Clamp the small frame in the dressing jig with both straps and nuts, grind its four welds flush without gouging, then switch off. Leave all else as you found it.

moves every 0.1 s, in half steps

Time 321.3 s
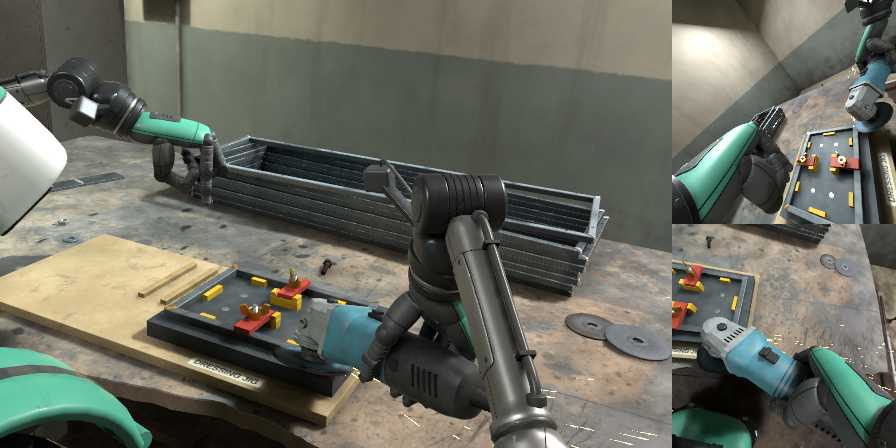C519 R518587388451587490566544561026t524530622i518578624m505564623r488564620l473569609e528573302 L458564459534594506408534483000t521456580i518455624m506456574r490460566l477462560e339551446

R498492504
R498492504
hold
R498492501
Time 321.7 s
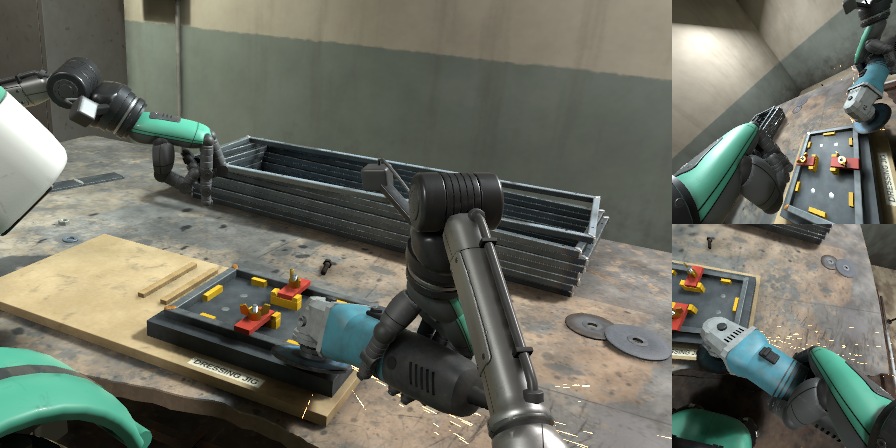C519 R518587389451587489566544561026t524530622i518578624m505564623r488564620l473569609e528573303 L458564459534594506408534483000t521456580i518455624m506456574r490460566l477462560e339551446

hold
hold
hold
hold
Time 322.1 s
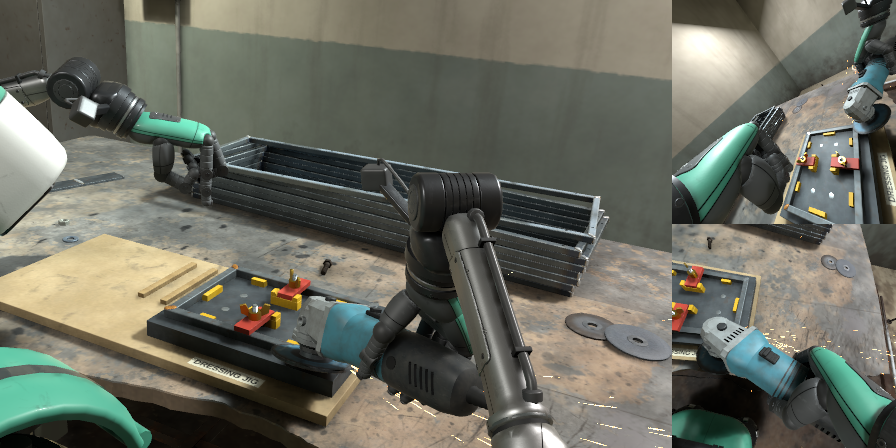C519 R518587389451587490566544561026t524530622i518577624m505564623r488564620l473569609e528573303 L458564459534594506408534483000t521456580i518455624m506456574r490460566l477462560e339551446

hold
hold
hold
Rt500534484l500498500
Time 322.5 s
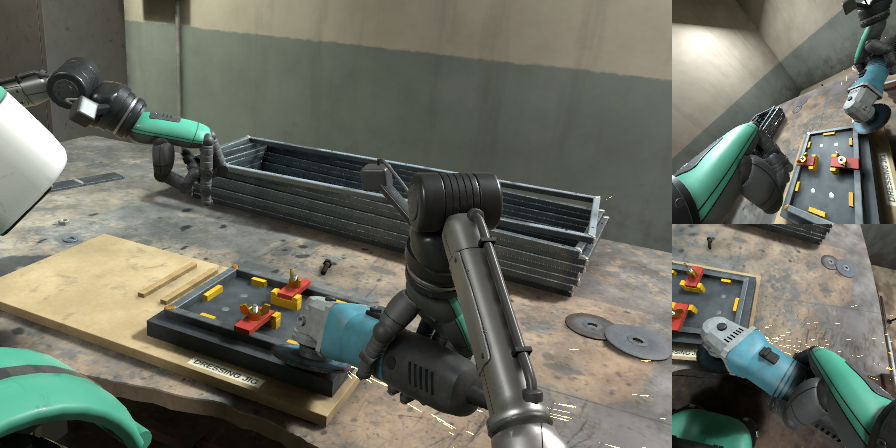C519 R518587389451587490566544561026t524530622i518577624m505564623r488564620l473569609e528573303 L458564459534594506408534483000t521456580i518455624m506456574r490460566l477462560e339551446

hold
hold
R500490497l501500500
hold
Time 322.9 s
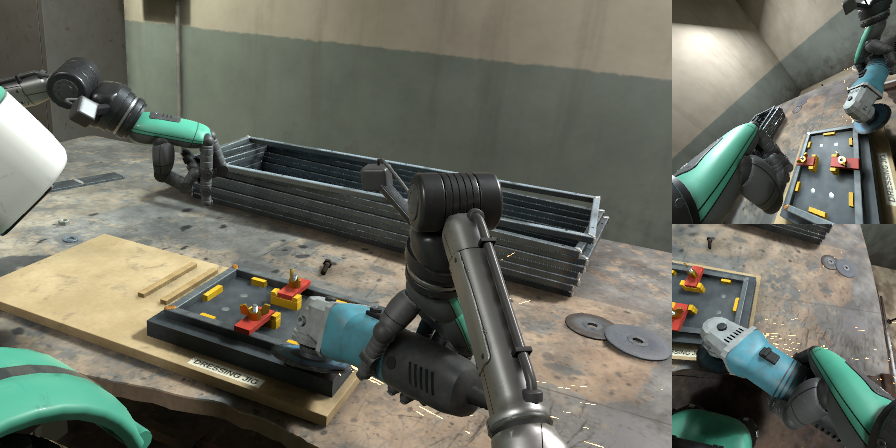C519 R518587389451587489566544561026t524530622i518577624m505564623r488564620l472568609e528573303 L458564459534594506408534483000t521456580i518455624m506456574r490460566l477462560e339551446

R502490496
R502492493l500498500
R502492493
R502492493
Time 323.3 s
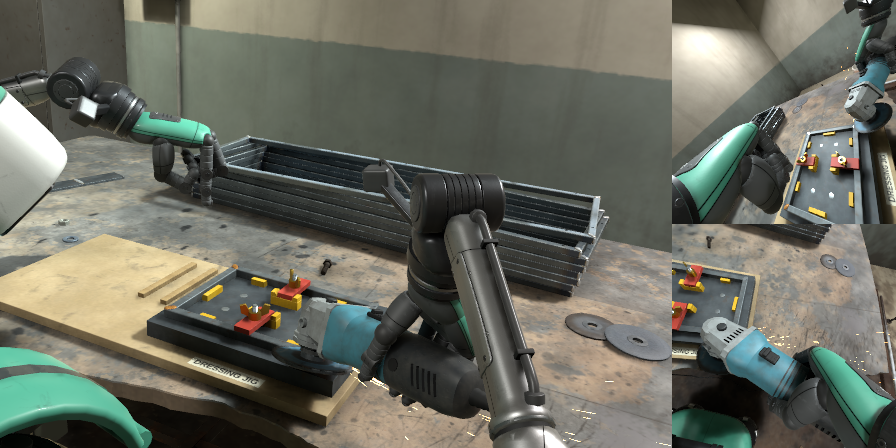C519 R518587388451587489566544561026t524530622i518577624m505564623r488564620l472569609e528573302 L458564459534594506408534483000t521456580i518455624m506456574r490460566l477462560e339551446

R500490494l501500500
hold
R500492497
Ri501473494l500498500
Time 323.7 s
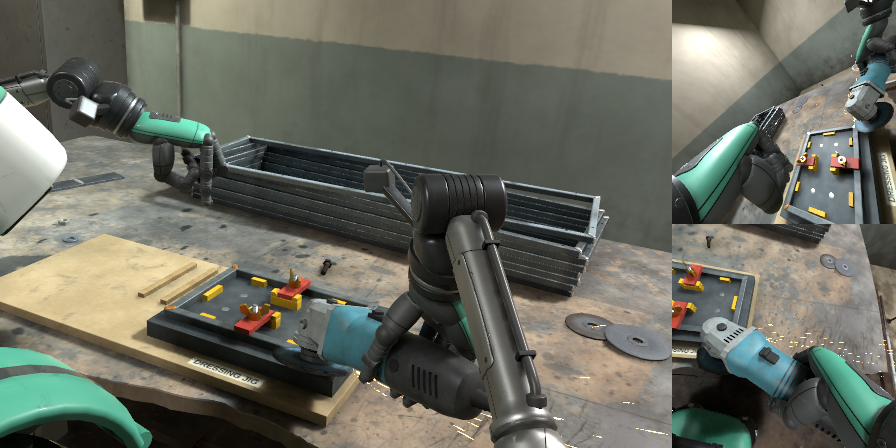C519 R518587387451587489566544561026t524530622i518577624m505564623r488564620l473569609e528573301 L458564459534594506408534483000t521456580i518455624m506456574r490460566l477462560e339551446

hold
hold
hold
Rl501500500
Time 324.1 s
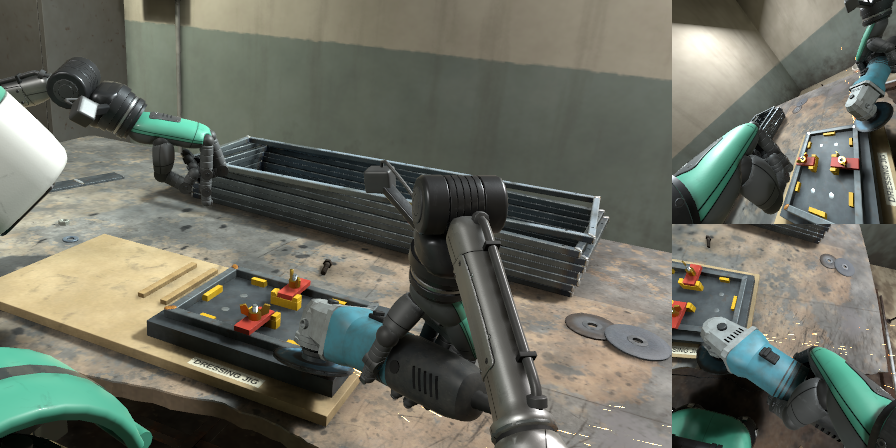C519 R518587387451587489566544561025t524530622i518577624m504564623r488564620l472568609e528573301 L458564459534594506408534483000t521456580i518455624m506456574r490460566l477462560e339551446

hold
hold
hold
Rl500498500
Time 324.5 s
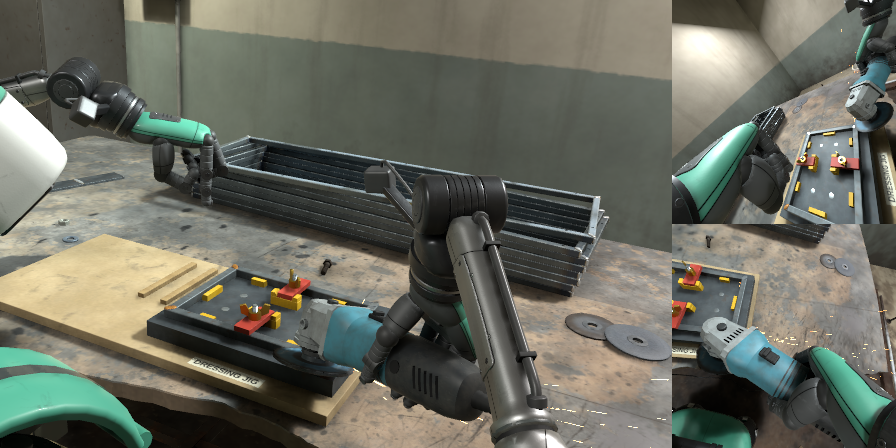C519 R518587387451587489566544561025t524530622i518577624m504564623r488564620l473569609e528573301 L458564459534594506408534483000t521456580i518455624m506456574r490460566l477462560e339551446

hold
hold
R497490500l501500500
R498490501
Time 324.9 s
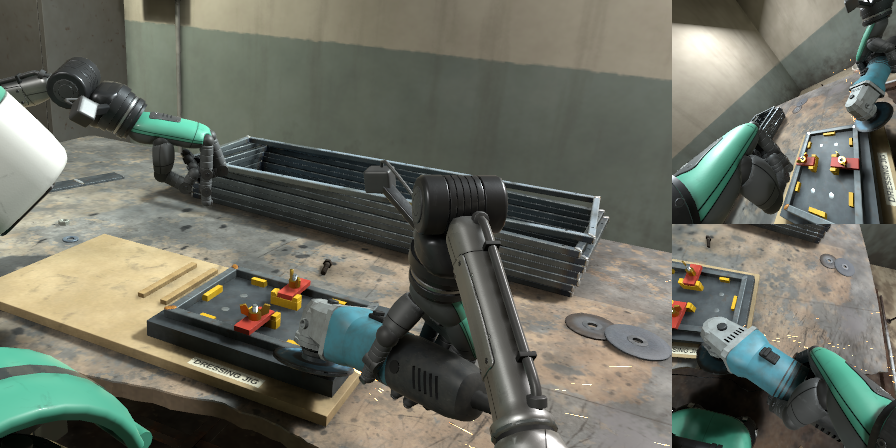C519 R518587387451587489566544561025t524530622i518577624m504564623r488564620l472569609e528573301 L458564459534594506408534483000t521456580i518455624m506456574r490460566l477462560e339551446

R497490503
R498492504l501498500
R498492504
R498492504
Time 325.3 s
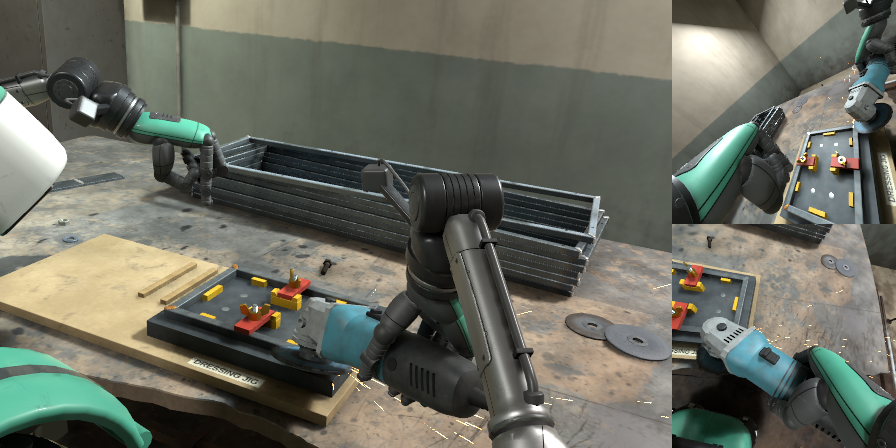C519 R518587388451587489566544561025t524530622i518577624m504564623r488564620l473569609e528573303 L458564459534594506408534483000t521456580i518455624m506456574r490460566l477462560e339551446

hold
hold
hold
hold
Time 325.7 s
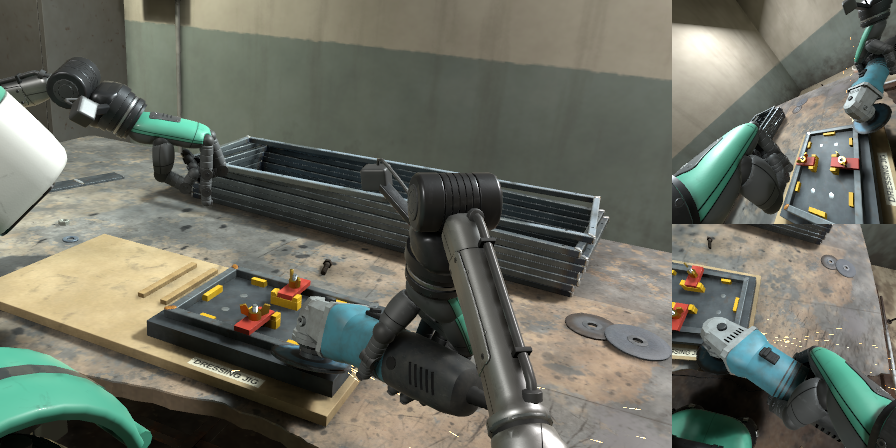C519 R518587389451587489566544561025t524530622i518577624m504564623r488564620l473569609e528573303 L458564459534594506408534483000t521456580i518455624m506456574r490460566l477462560e339551446

hold
R500490500499500498500
hold
hold
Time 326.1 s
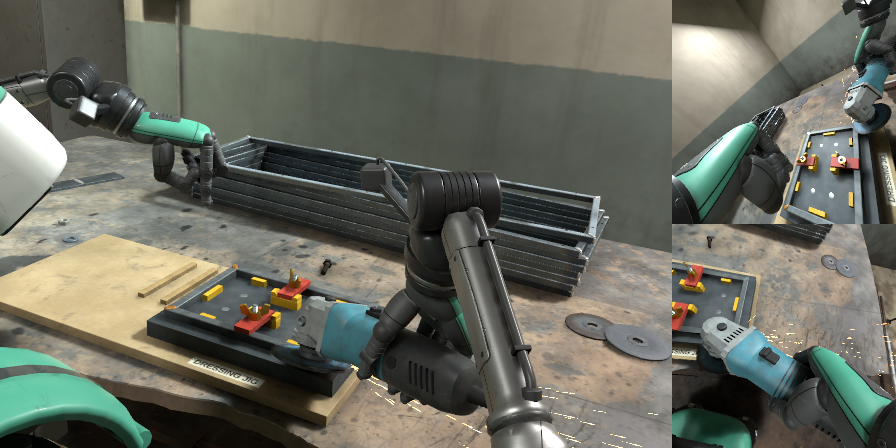C519 R518587389451587489566545561025t524530622i518577624m504564623r488564620l473569609e528573303 L458564459534594506408534483000t521456580i518455624m506456574r490460566l477462560e339551446

hold
hold
hold
hold
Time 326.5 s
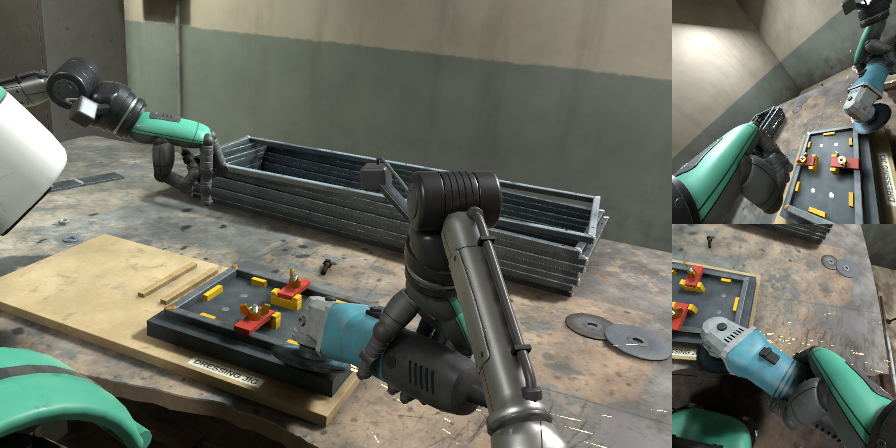C519 R518587389451587489566545561025t524530622i518577624m504564623r488564620l473569609e528573303 L458564459534594506408534483000t521456580i518455624m506456574r490460566l477462560e339551446

R500492497
R500492494
R500492494
R500492494
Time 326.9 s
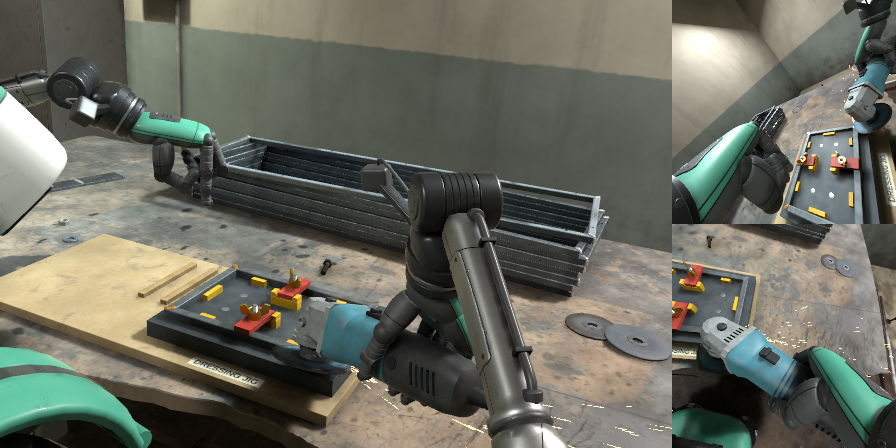C519 R518587388451587489566544561025t524530622i518577624m504564623r488564620l473569609e528573303 L458564459534594506408534483000t521456580i518455624m506456574r490460566l477462560e339551446

R502492493
R502492493
hold
R500490497
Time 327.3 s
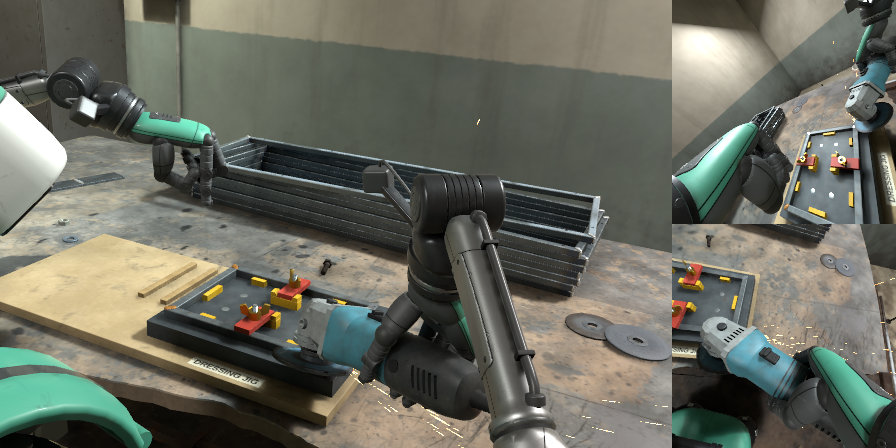C519 R518587387451587489566544561025t524530622i518577624m504564623r488564620l473569609e528573302 L458564459534594506408534483000t521456580i518455624m506456574r490460566l477462560e339551446

R500490497
hold
hold
hold
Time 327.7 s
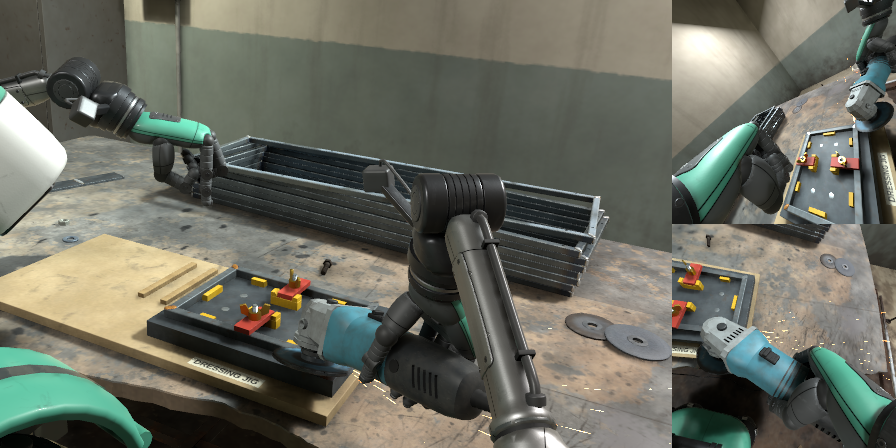C519 R518587387451587489566545561025t524530622i518577624m504564623r488564620l473569609e528573302 L458564459534594506408534483000t521456580i518455624m506456574r490460566l477462560e339551446

hold
hold
hold
hold
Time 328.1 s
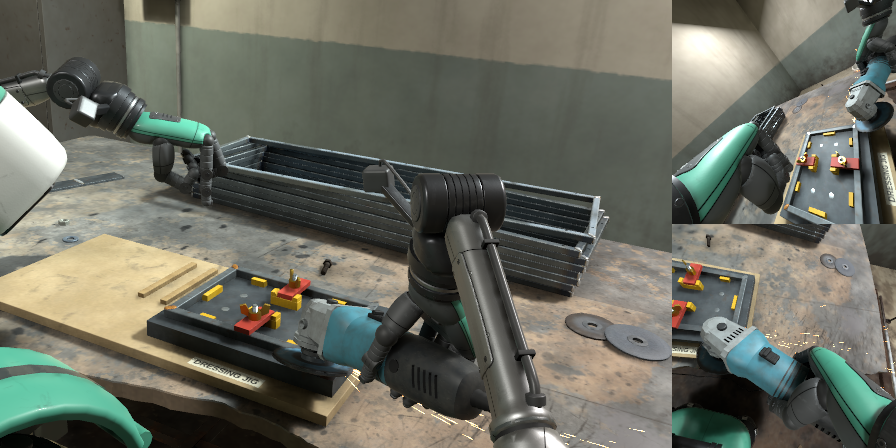C519 R518587387451587489566545561025t524530622i518577624m504564623r488564620l473569609e528573302 L458564459534594506408534483000t521456580i518455624m506456574r490460566l477462560e339551446

hold
hold
hold
R498492501
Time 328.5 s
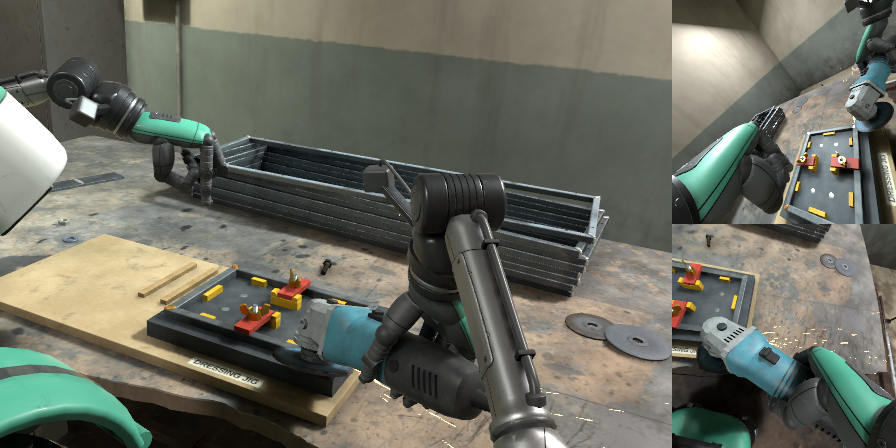C519 R518587387451587489566545561025t524530622i518577624m504564623r488564620l473569609e528573302 L458564459534594506408534483000t521456580i518455624m506456574r490460566l477462560e339551446

hold
R498492504
R498492504499502498500
R498492504
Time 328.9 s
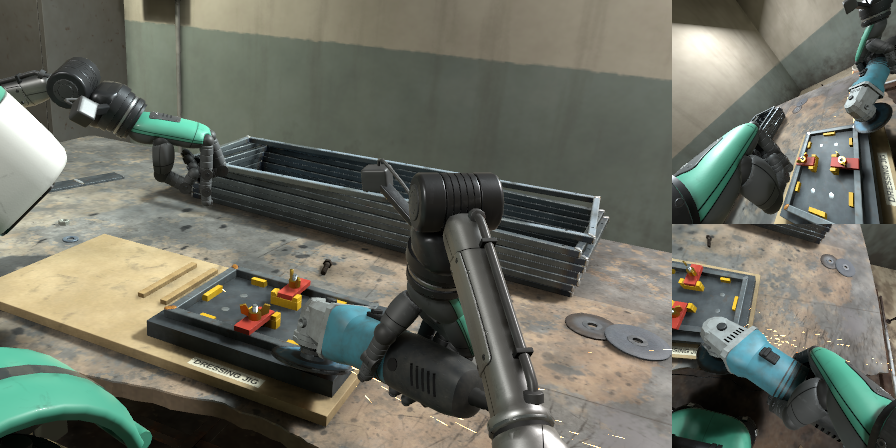C519 R518587388452587489566545561025t524530622i518577624m504564623r488564620l473569609e528573303 L458564459534594506408534483000t521456580i518455624m506456574r490460566l477462560e339551446

hold
R498490501
hold
hold
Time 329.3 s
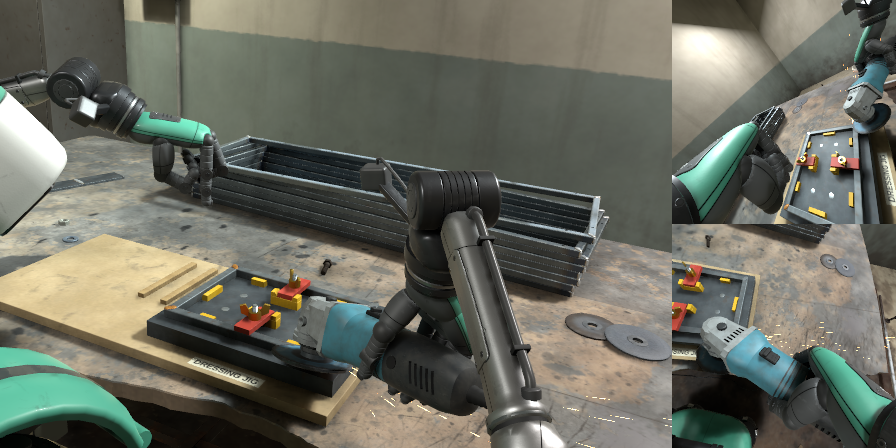C519 R518587389452587489566545560025t524530622i518577624m504564623r488564620l473569609e528573304 L458564459534594506408534483000t521456580i518455624m506456574r490460566l477462560e339551446

R500492500t500534484m500492497l500499500
hold
hold
hold
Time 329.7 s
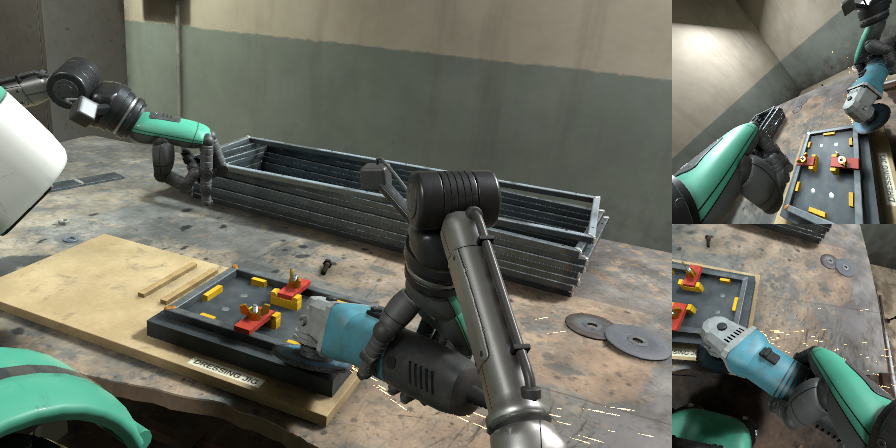C519 R518587389452587489566545560025t523530622i518577624m504564623r488564620l472569609e528573304 L458564459534594506408534483000t521456580i518455624m506456574r490460566l477462560e339551446

hold
hold
hold
hold
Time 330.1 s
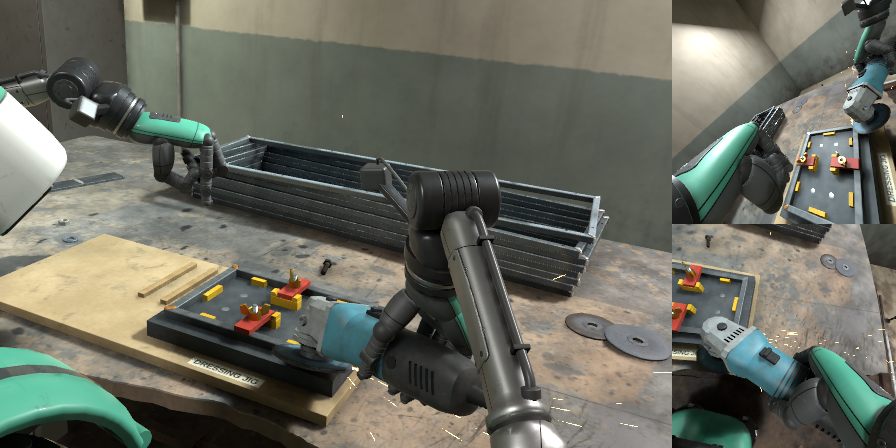C519 R518587389452587489566545560025t523530622i518577624m504564623r488564620l472569609e528573304 L458564459534594506408534483000t521456580i518455624m506456574r490460566l477462560e339551446

hold
hold
R500492497
hold
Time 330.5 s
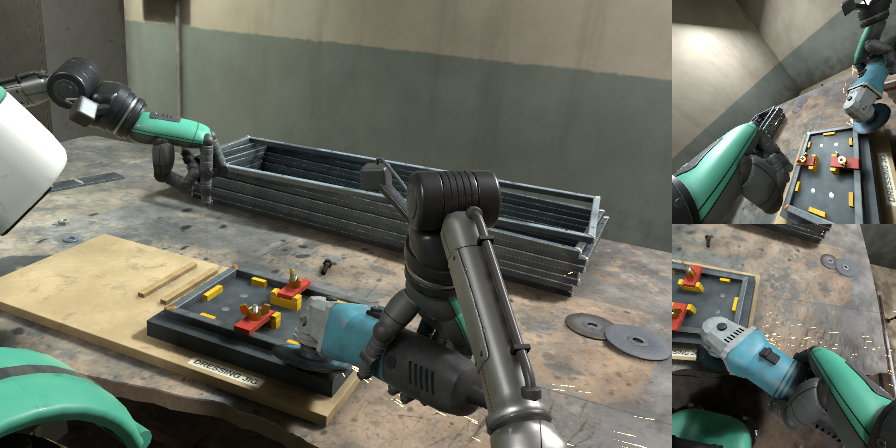C519 R518587389452587489566545560025t523530622i518577624m504564623r488564620l472569609e528573304 L458564459534594506408534483000t521456580i518455624m506456574r490460566l477462560e339551446

R500492494
R500492494
R502492493
R502490493
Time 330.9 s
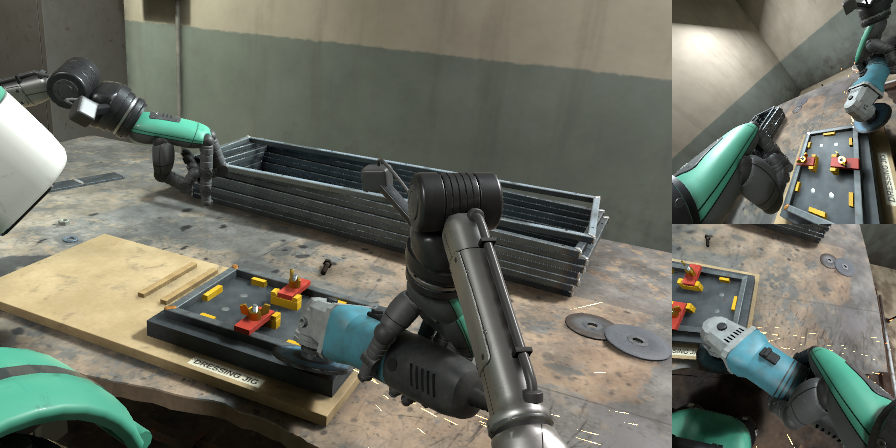C519 R518587388452587489566545560025t523530622i518577624m504564623r488564620l472569609e528573303 L458564459534594506408534483000t521456580i518455624m506456574r490460566l477462560e339551446

R500490494
R500492494
R500492497
hold
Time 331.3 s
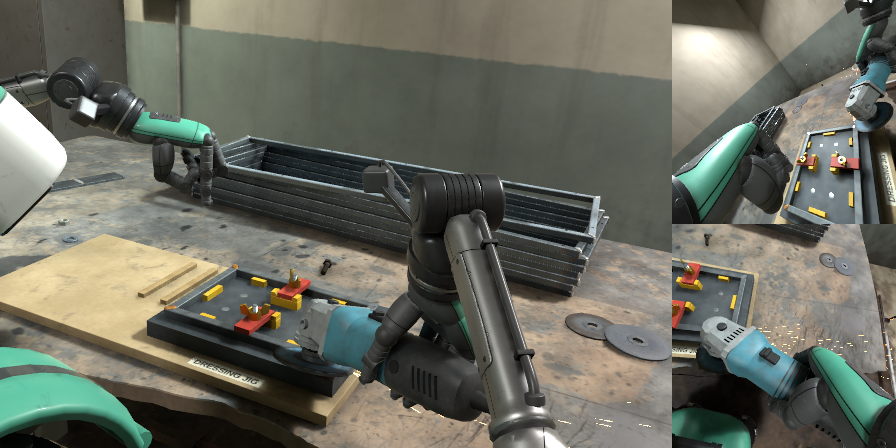C519 R518587387452587489566545560025t523530622i518577624m504564623r488564620l472569609e528573302 L458564459534594506408534483000t521456580i518455624m506456574r490460566l477462560e339551446

hold
hold
hold
hold
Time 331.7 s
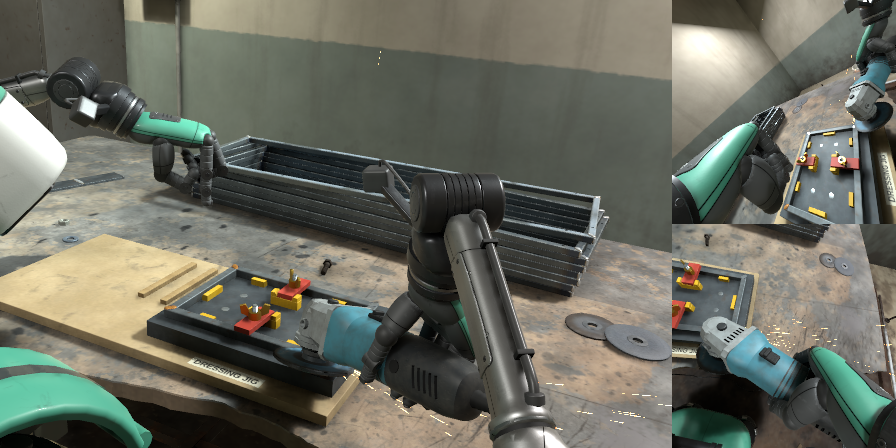C519 R518587387452587489566545560025t523530622i518577624m504564623r488564620l472569609e528573302 L458564459534594506408534483000t521456580i518455624m506456574r490460566l477462560e339551446

hold
hold
hold
hold
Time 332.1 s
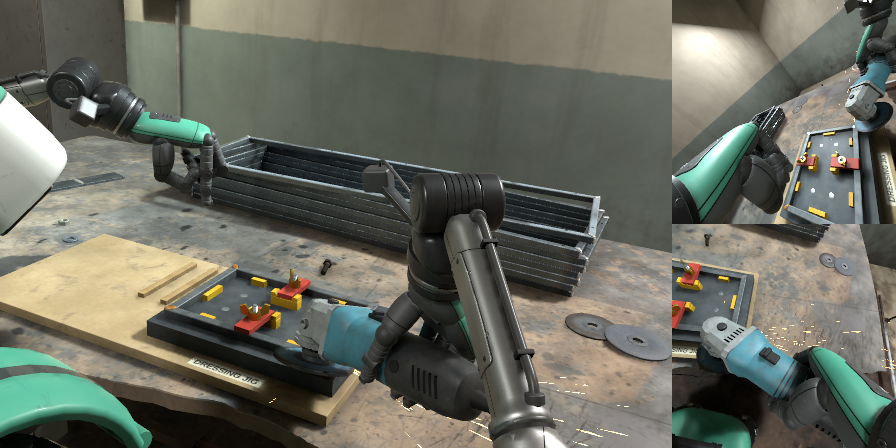C519 R518587387452587489566545560025t523530622i518577624m504564623r488564620l472569609e528573302 L458564459534594506408534483000t521456580i518455624m506456574r490460566l477462560e339551446

hold
R497492500
R497492503
hold
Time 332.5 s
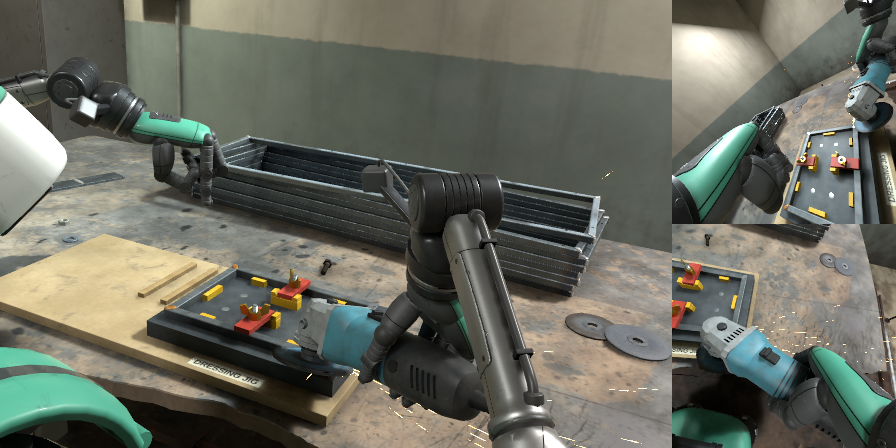C519 R518587388452587489566545560025t523530622i518577624m504564623r488564620l472569609e528573302 L458564459534594506408534483000t521456580i518455624m506456574r490460566l477462560e339551446

R498490504
R498490504
hold
R498492501
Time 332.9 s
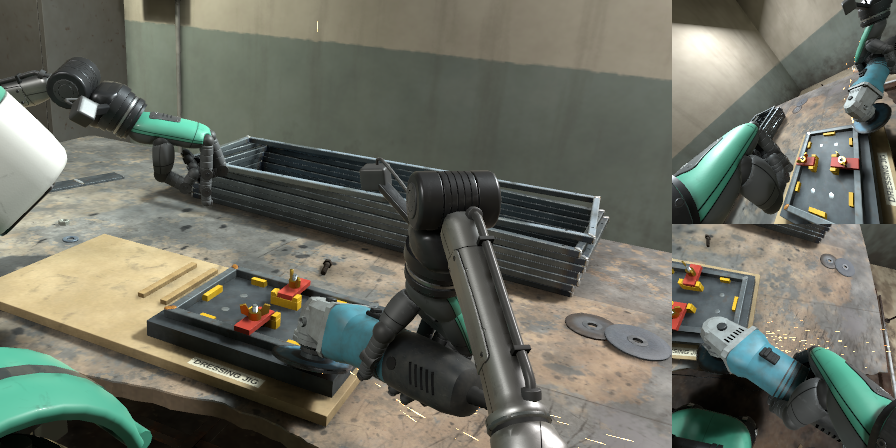C519 R518587389452587489566545560025t523530622i518577624m504564623r488564620l472569609e528573303 L458564459534594506408534483000t521456580i518455624m506456574r490460566l477462560e339551446

hold
hold
hold
hold
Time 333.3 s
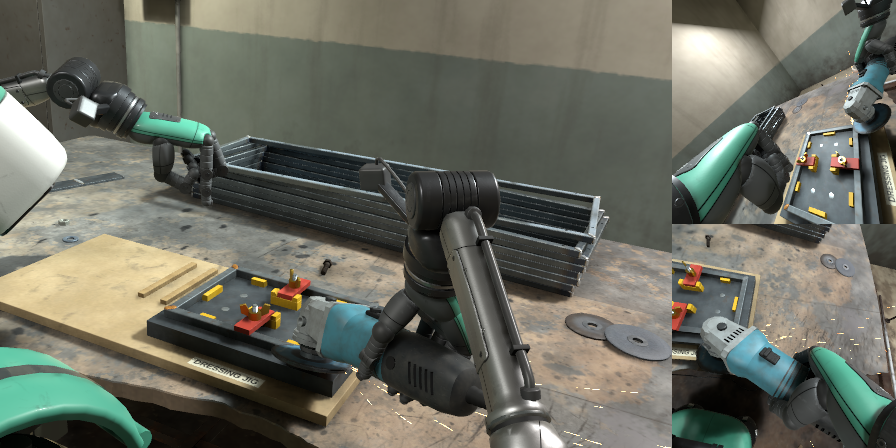C519 R517587389452587489566545560025t523530622i518577624m504564623r488564620l472569609e528573304 L458564459534594506408534483000t521456580i518455624m506456574r490460566l477462560e339551446

hold
hold
hold
hold
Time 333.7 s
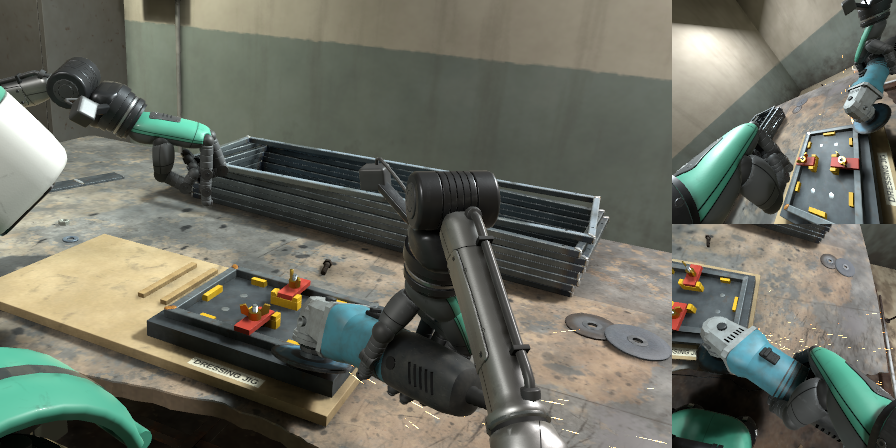C519 R517587389452587489566545560025t523530622i518577624m504564623r488564620l472569609e528573304 L458564459534594506408534483000t521456580i518455624m506456574r490460566l477462560e339551446

hold
R500492497
R500492494
R502492493
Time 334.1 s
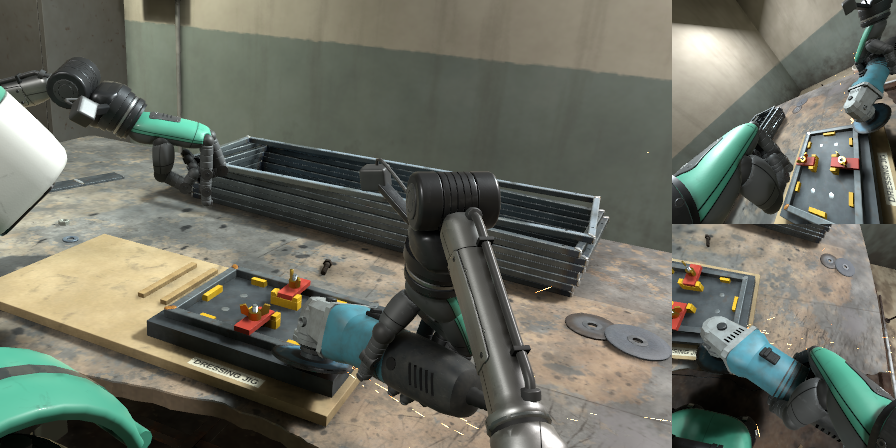C519 R518587388452587489566545560025t523530622i518577624m504564623r488564620l472569609e528573303 L458564459534594506408534483000t521456580i518455624m506456574r490460566l477462560e339551446

R502490493
R500490494
R500492494
hold
